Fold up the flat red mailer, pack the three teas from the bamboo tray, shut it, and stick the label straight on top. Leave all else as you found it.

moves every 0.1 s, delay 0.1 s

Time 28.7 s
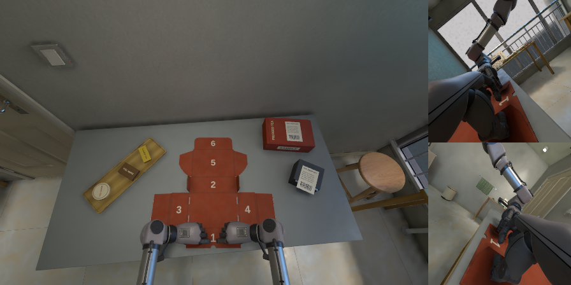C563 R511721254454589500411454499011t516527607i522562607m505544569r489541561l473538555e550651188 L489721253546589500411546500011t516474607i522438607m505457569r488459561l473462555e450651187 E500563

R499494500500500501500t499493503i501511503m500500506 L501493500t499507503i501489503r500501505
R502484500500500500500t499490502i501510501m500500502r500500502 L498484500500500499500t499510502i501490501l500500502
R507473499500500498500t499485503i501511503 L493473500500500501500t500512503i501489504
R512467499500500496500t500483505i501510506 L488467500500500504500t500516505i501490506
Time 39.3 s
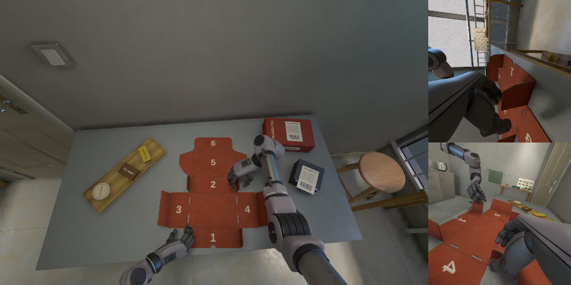C563 R529708306491590458401487494032t515523624i523570625m505571625r487571622l467572609e551637259 L469708258509564577400506506035t515480624i522431625m505430625r487430622l467429609e445636156 E500563

Rt500501500i500501500m500499500 Lt500493499i500502500m500501500
R500501500t500499500 Lt500498500i500499500m500499500
hold
Lm500499500
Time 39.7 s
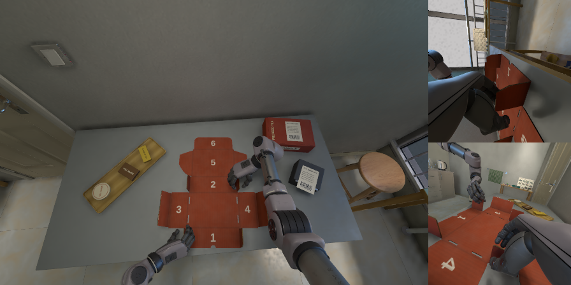C563 R529710306491590458401487494030t515525624i523570625m505570625r487571622l467572609e551637259 L469710258509564576400506507030t515475624i522431625m505430625r487430622l467429609e445636156 E500563

Rt500501500i500498500m500498500r500498500l500498500 Lt500501500
Rt500504500i500495500m500495500r501494500l501495500
hold
Rt500504500i500495500m500495500r501494500l501495500
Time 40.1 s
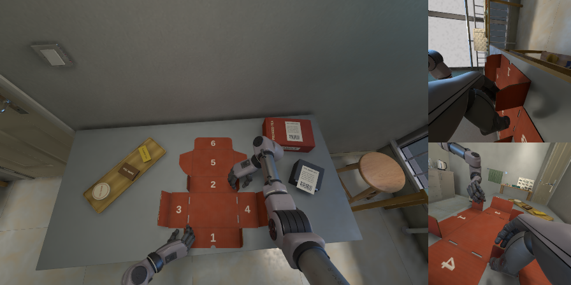C563 R529710306491590458401487494024t515527624i522567625m505566625r488566622l468568609e551637259 L469710258509564576400506507032t515477624i523430625m505429625r487430622l467429609e445636156 E500563

Rt500504500i500495500m500495500r501494500l501495500
Rt500504500i500495500m500495500r501494500l501495500
Rt500504500i500495500m500495500r501494500l501495500
Rt500504500i499495500m500495500r501494500l501495500
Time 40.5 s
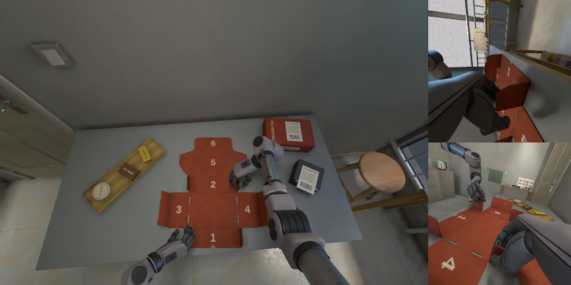C563 R529710306491590458401487494014t515531624i522561625m505560625r488559622l469562609e551637259 L469710258509564576400506507032t515477624i523430625m505429625r487430622l467429609e445636156 E500563

Rt500504500i499495500m500495500r501494500l501495500
Rt500504500i499494500m500495500r501494499l501495500
Rt500504500i499494500m500495500l501495500
Rt500504500i499494500m500495500l501495500
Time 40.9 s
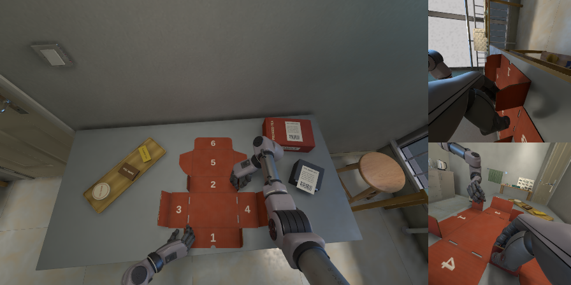C563 R529710306491590458401487494003t515536624i521555626m505554625r489552621l470556609e551637259 L469710258509564576400506507032t515477624i523430625m505429625r487430622l467429609e445636156 E500563

Rt500504500r500499500
Rt500501500m500499500r500498500l501497500
Rt501512496i499492497m500497498r500495500l501495500
Rt502523490i499487494m500494497
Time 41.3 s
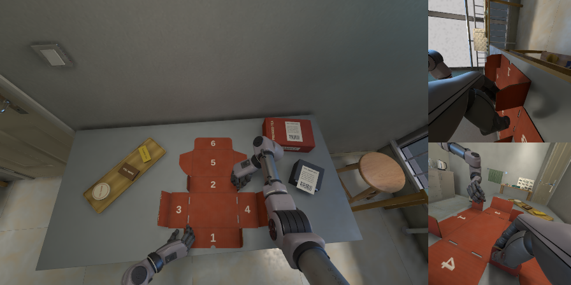C563 R529710306491590458401487494000t515537625i521552626m505552626r489550622l471551610e551637259 L469710258509564576400506507032t515477624i523430625m505429625r487430622l467429609e445636156 E500563

Rt504531485i499484492m500493496r500496498
Ri499484492m500493496r500495497
Ri499482492m500492496l500498499
Rr500496498
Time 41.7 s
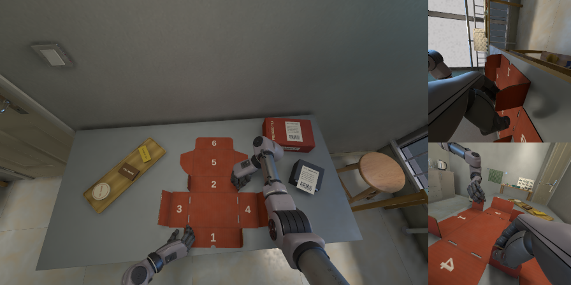C563 R529710306491590458401487494000t515539624i521552626m505551625r489549621l472548610e551637259 L469710258509564576400506507032t515477624i523430625m505429625r487430622l467429609e445636156 E500563

hold
Ri498481491 Lt501493500i499507500m500507500
Lt503484499i499512497m500511496
Lt504479496i499512496m500512495
Lt504478495i499512496m500512495
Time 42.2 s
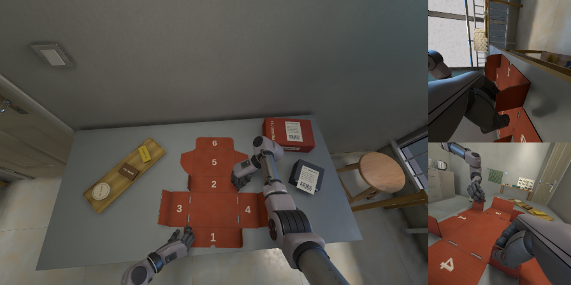C563 R529710306491590458401487494000t515539624i521552626m505551625r489549621l472548609e551637259 L469710258509564576400506507008t517464623i522441623m505439622r487430622l467429609e445636156 E500563

Lt503479493i499512495m500511494
Lt503480493i499512495m500511494
Lt504477489m500511493
Lt505474486
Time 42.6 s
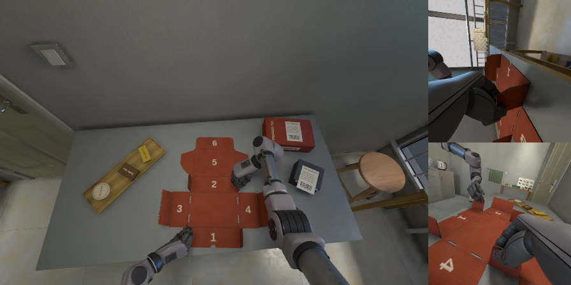C563 R529710306491590458401487494000t515539624i521552626m505551625r489549621l472548609e551637259 L469710258509564576400506507000t519456622i521443622m505444620r487430622l467429609e445636156 E500563

hold
Lt504475486
Lt503476486
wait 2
R499503496505500500500 L501503504495500500500
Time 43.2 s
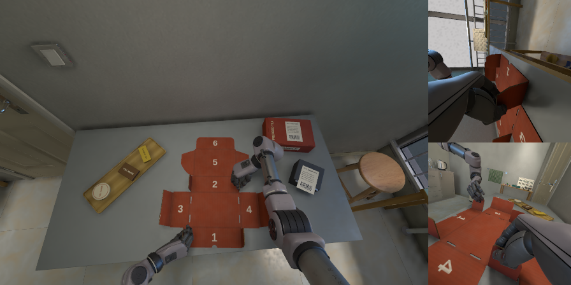C563 R529710306491590458401487494000t515539624i521552626m505550625r489549621l472548609e551637259 L469710258509564576400506507000t520455622i521443622m505445620r487430622l467429609e445636156 E500563

R498505492510500500500 L502505508490500500500
R498505487514500500500 L504504510485500500500
R500506485516500500500 L505505512482500500500
R502506484518500500500 L506506514481499500500
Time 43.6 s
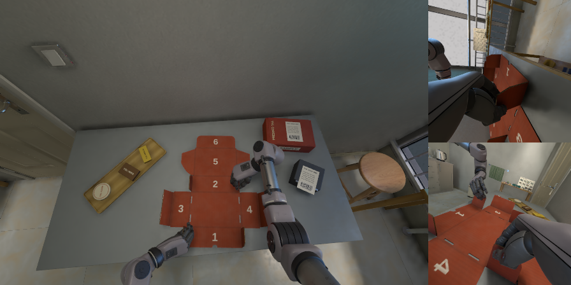C563 R526712300491596473401488491000t516540623i521553626m505551625r489549621l472548609e548647241 L468711256509575566400507506000t519456622i521444622m505445619r487430622l467429609e449641158 E500563

R503507483518500500500 L506507513480499500500
R503508482517500500500 L506508512480500500500
R503508483517501500500 L506509512481500500500
R503509483517501500500 L506509511481500501500
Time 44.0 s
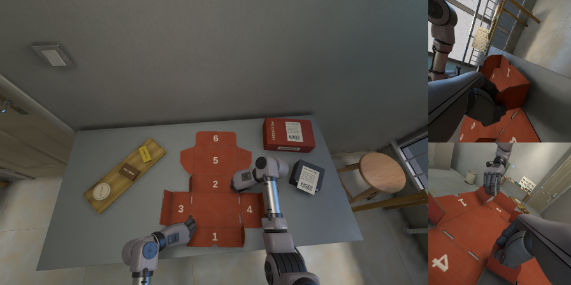C563 R526712296491600498401491489000t516541623i521553626m505551625r489549621l472548609e546653223 L469711261509589544400509504000t518455621i521444621m505444619r487430622l467429609e454647170 E500563

R503509483518500500500 L506510510480499501500
R503509484517500499500 L505510510480499500500
R502509484515500499500 L504510509480500500500
R502510484513500500500 L502511509480500500500
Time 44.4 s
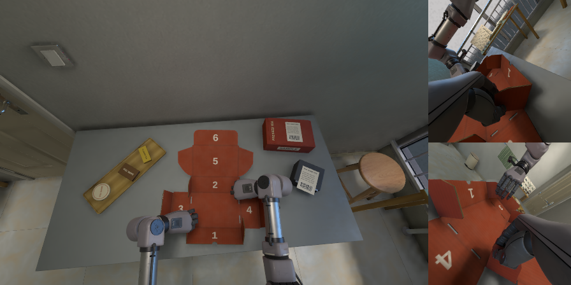C563 R528711296491597524401494488000t516540623i521553626m505551625r489549621l472549609e545653211 L473710270509598518400509502000t518455621i521444622m505442620r487430622l467429609e457651189 E500563

R502510486511500500500 L502511508480499500500
R502511485509500500500 L501512508482499500500
R501513485508500500500 L501513507485500501500
R501515484506500500500 L501514506489500501500
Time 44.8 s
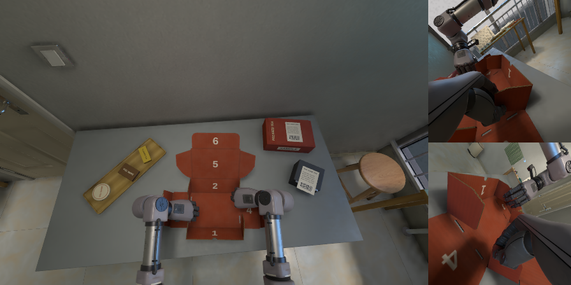C563 R528712292491591540401496487000t515540623i521553626m505551625r489549621l472548609e545653201 L473713274509599493400509500000t518455621i521443622m505442620r487430622l467429609e455653205 E500563

R501517484505500500500r500498499 L501516505493499500500
R501519486505500500500 L500518503
R501520486506500500500 L500519502498500500500
R502518488509500500500 L500516499
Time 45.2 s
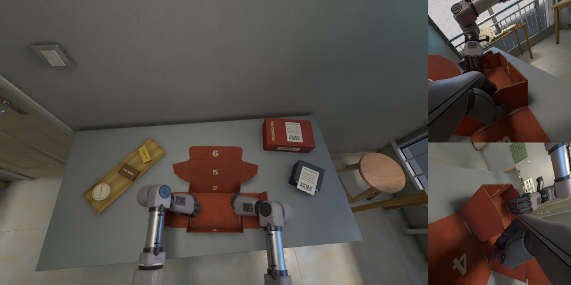C563 R526719285491587549401498486000t515540623i521553626m505550624r489548621l472547609e545653190 L472719274509598484400509498000t518454621i521443622m505441622r487430622l467429609e452655208 E500563

R501517490512500500500 L500513497
R501515491514500500500 L500511495500499500500
R501514492514500500500 L500510495
R501511494508500500500
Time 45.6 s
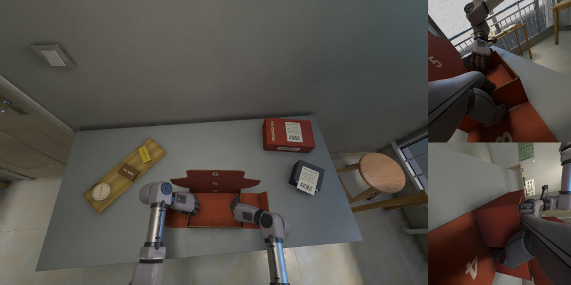C563 R526722283491574566401500486000t515540623i521553626m505551625r489549621l472547609e547652183 L471721275509598482400509498000t518454621i521443622m505440622r487430622l467429609e452655210 E500563

hold
hold
hold
R501510494 L501503495t503483491i499509496m500511494
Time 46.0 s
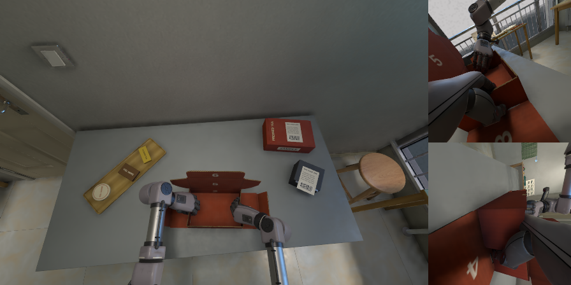C563 R526722283492573568401501487000t515541623i521553626m505551625r489549621l472547609e546652183 L471722275509598482400509498000t518454620i521443622m505441622r487430622l467429609e452655210 E500563

L502500495t501494497i500503499m500504498
L501496497501500500500t500501500i500500501m500499500
L499491498502501500500i500499500r500499500l500499500
L496485500503500499500m500499500r500498500l500498500
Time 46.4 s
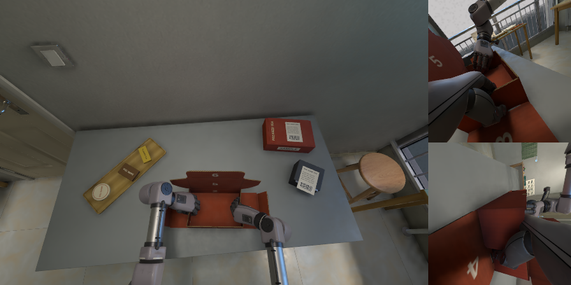C563 R528720287492573568401501488000t515541623i521553626m505551625r489549621l472547609e547650186 L473718279509598483400509499001t518456621i522442623m505439623r487430622l467429609e453653213 E500563

L494482501503500497500t500500499i500499500m500499500
L491479501504500496500t500502500i500497500m500497500r500496500l499496500
L491478500505499496500t499512502i501491502m500492501r499494500l499494500
R500511495502499500500 L490477498506499496500t498520503i501485502m500488502r499491500l498493500
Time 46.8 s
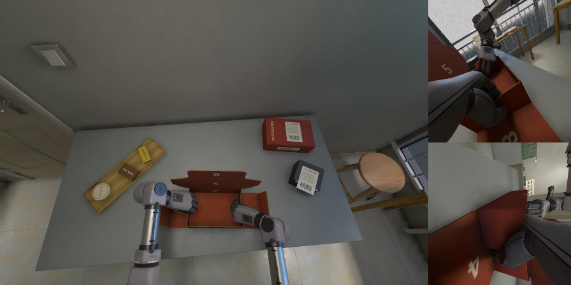C563 R528720287492573568401501487000t515541623i521553626m505551625r489549621l472547609e547650186 L471710280513598489401513500005t518458621i522439622m505437623r487426622l466425609e449653210 E500563

L489476497506500496500t498522503i502483502m500485502r499490500l498493500
L485478496505500495500t498520501i501484501m500486501r499489500l498492500
L481481496504500494500t499516501i501486501m500487501r499489500l498489498
L472486496503500493500t499514500i501487500m500488500r499489500l498488497
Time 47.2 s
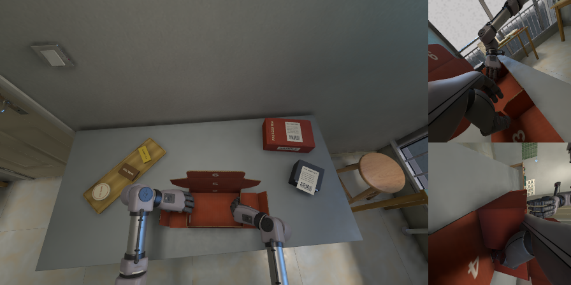C563 R527722283492573568401501487000t515541623i521553626m505551625r489549621l472547609e546652183 L464702276520598497402520500048t516482624i524419625m505420625r486414622l464415610e436655200 E500563

L467492497502500493500t500513500i501488500m500488500r499489500l498489496
L464498498501499493500t500512500i501488500m500488500r499489500l498491496
L465504498500499492500t500512500i501492501m500488500r499489500l498493497
L472512498500500493500t500511500i501493500m500490500l499495498
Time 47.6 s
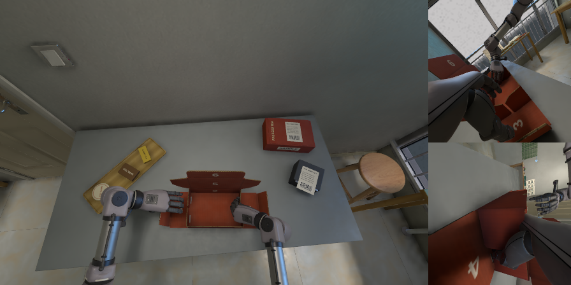C563 R528720287492573568401501487000t515540623i521553626m505551625r489549621l472547609e547650187 L453697280529596500404529501079t515498624i525403625m505405625r484400622l461402605e415648204 E500563

L482519499500500496500m500495500
L494527499500500498500t500503500m500499500
L500532498500500499500m500501500r500501500
L503533498500500499500i500501500
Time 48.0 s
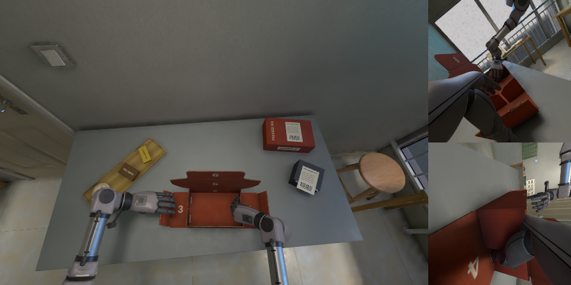C563 R527722283492573568401501487000t515541623i521553626m505551625r489549621l472547609e546652183 L445710276535594500406535500094t515507624i526398625m505398625r484394622l461399604e413650202 E500563

L505531498r500502500l500501500
L509523498r500502500
L514515498r500503500l500501500
L516507498r500503500l500499500
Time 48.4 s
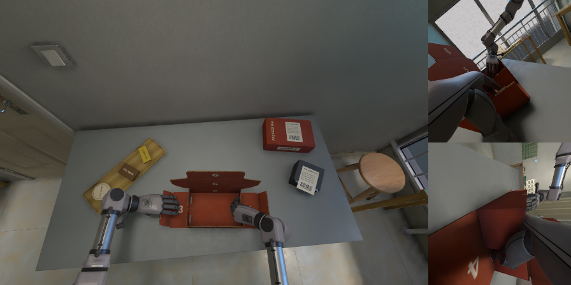C563 R527722283492573568401501487000t515541623i521553626m505551625r489549621l472547609e546652183 L448719275536593500407536500094t515508624i525399625m505399625r484397622l461403606e419652206 E500563

L517504498
R501510494 L514503497t499494502
Lt499491502
Lt500490503
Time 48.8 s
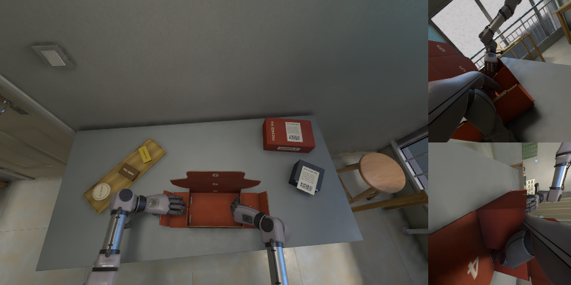C563 R527722283492573568401501487000t515541623i521553626m505551625r489549621l472547609e546652183 L453719276534594500406534500096t515513623i525399625m505399625r484399622l461401605e423653205 E500563

Lt500490502
L502501497500500497500t501491502
L506500497499500495500t501491501
L509499497499500492500t501492501
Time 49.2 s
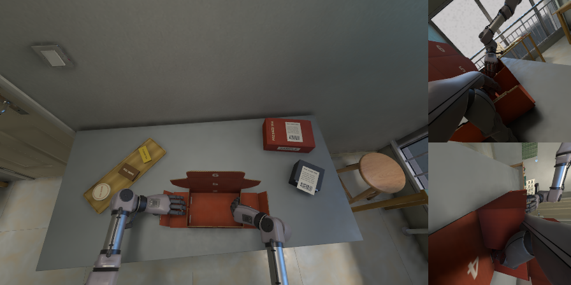C563 R527722283492573568401501487000t515540623i521553626m505551625r489549621l472547609e546652183 L453719276535594500406535500093t514507624i525399625m505399625r484399622l461401605e423653205 E500563

L512497497500500489500
L512495496500500489500t501498501
L509492497500500493500t501501500
L506489497500500496500t501500501
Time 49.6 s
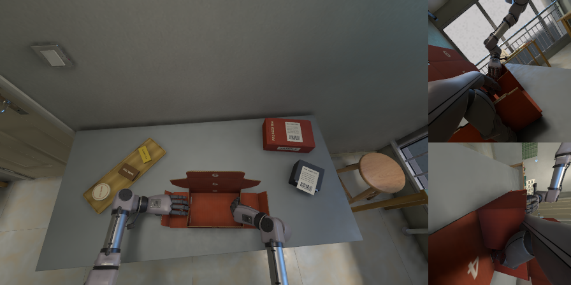C563 R528720287492573568401501487000t515540623i521553626m505551625r489549621l472547609e547650186 L460716280547588500412547501091t515505624i525399625m505399625r484399622l461401605e424651211 E500563

L507484497499500497500
L509480498
L512477498500500498500
L516476497t501493502
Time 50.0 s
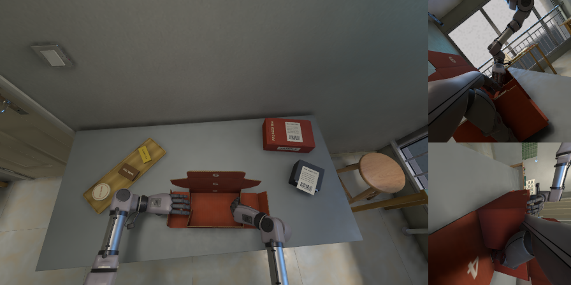C563 R527722283492573568401501487000t515541623i521553626m505551625r489549621l472547609e546652183 L461710275549587500413549500096t515510624i525399625m505399625r484399622l461401605e422653203 E500563

L519478498t501492502
L518481498499500498500t501491502
L506489498499500497500t500490502
L492498497500500496500
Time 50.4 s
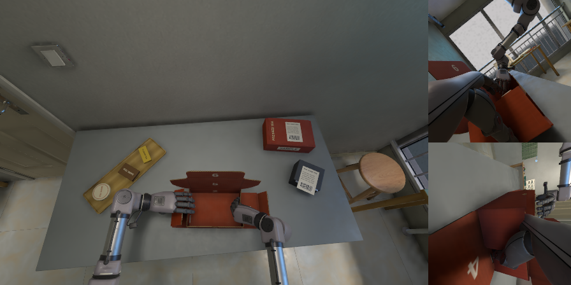C563 R527722283492573568401501487000t515541623i521553626m505551625r489549621l472547609e546652183 L467701275550586500414550501094t515508624i525399625m505399625r484399622l461401605e424653201 E500563

L477508498500500496500t500493501
L470516498499499496500
L475523498500499496500t500498500
L485528498500500496500t500504499
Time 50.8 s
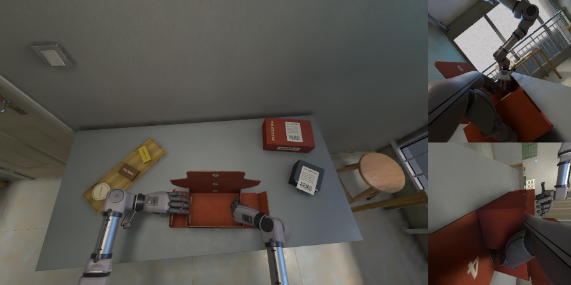C563 R528720287492573568401501487000t515540623i521553626m505551625r489549621l472547609e547650186 L459704280555583500417555500086t515501625i525399625m505399625r484399622l461401605e417649209 E500563

L497526498500500496500t500506499
L504520498500500496500t500506499
L510510497500500497500
L513499498500500498500
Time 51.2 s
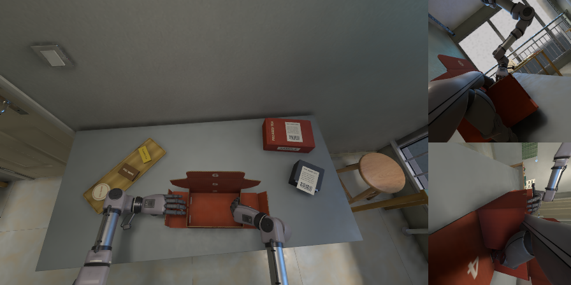C563 R527722283492573568401501487000t515541623i521553626m505551625r489549621l472547609e546652183 L457715275560580501420560500092t515506624i525399625m505399625r484399622l461401605e419651210 E500563

L512490498
L511484498
L512481498
L515482497
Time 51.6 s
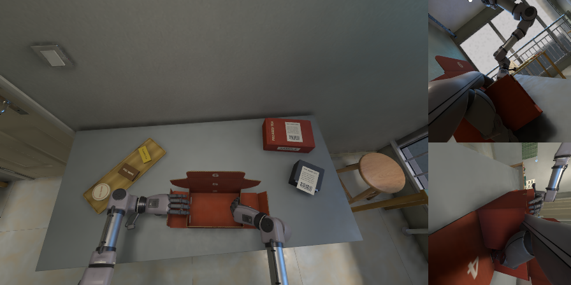C563 R527722283492573568401501487000t515540623i521553626m505551625r489549621l472547609e546652183 L462710275561579501421561500094t515509624i525399625m505399625r484399622l461401605e420652206 E500563

L518483498t500498501
L521486498t500497501
L523489498t500495501
L525492498t500494502
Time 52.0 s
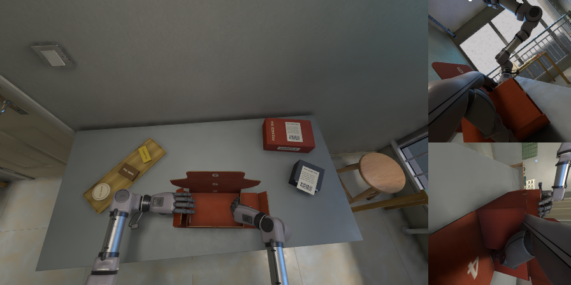C563 R527722283492573568401501487000t515540623i521553626m505551625r489549621l472547609e546652183 L469703275561579501421561500096t515510624i525399625m505399625r484399622l461401605e425653202 E500563

L524495498
L519497498t500495501
L511499498
hold
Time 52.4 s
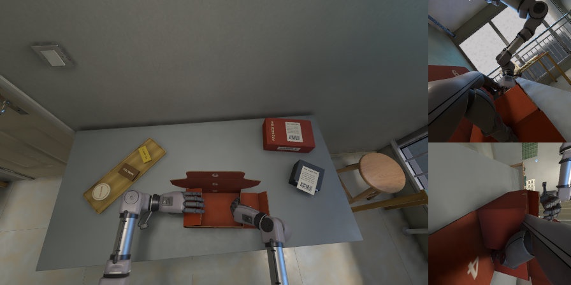C563 R527722283492573568401501487000t515541623i521553626m505551625r489549621l472547609e546652183 L478700275561579501421561500092t515506625i525399625m505399625r484399622l461401605e432654201 E500563

L501501498t499498501
hold
Lt500498500i500502500m500502500r500501500l500499500
L499502498500500498500t501500500i499505500m500506500r500504500l500502501
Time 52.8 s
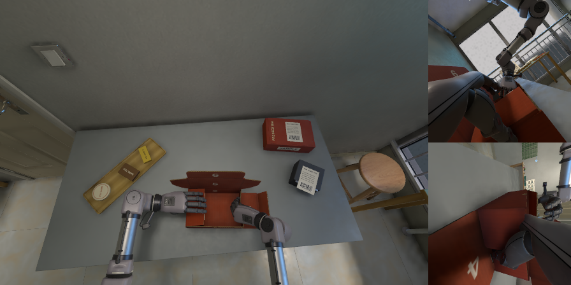C563 R527722283492573568401501487000t515540623i521553626m505551625r489549621l472547609e546652183 L478700275561579501421561500093t515507625i525399625m505399625r484399622l461401605e432654201 E500563

L497503498500500497500t500501500i499508500m500509500r501507500l501505502
L496503498500500496500i499510500m500510500r501510500l502507503
L496502497499500497500i499510500m500511500r501511500l502508503
L497502497499500497500i499511500m500511500r501511500l501507502
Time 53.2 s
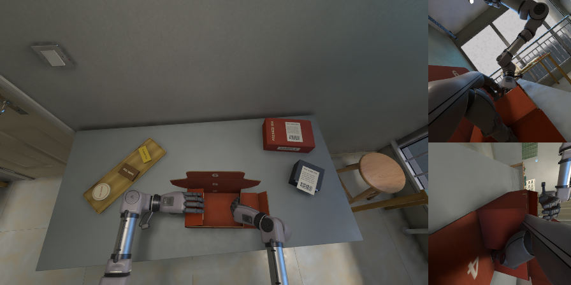C563 R527722283492573568401501487000t515540623i521553626m505551625r489549621l472547609e546652183 L477701275564576500424564500083t515509624i524411626m505411625r485410622l463411609e430654202 E500563

L497502498500500496500i499511500m500511500r501511500l502507500
L497502498500500496500t501496501i500499500m500499500r500504500
L497502498500500497500t501491502i500498500m500497500
L498503497t500491502i500500499m500499500r500499500
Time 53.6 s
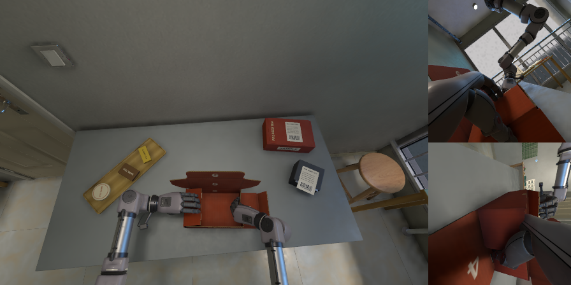C563 R527722283492573568401501487000t515540623i521553626m505551625r489549621l472547609e546652183 L476701275568574500426568500075t515507624i524417626m505417625r486419622l465418609e428654203 E500563

L498503497500500499500t500490501i500503500r500503500l501503500
L499503498i500503500
L499503498500500501500
L500503498500500504500t501496500i500502500m500501500r500502500l500502500
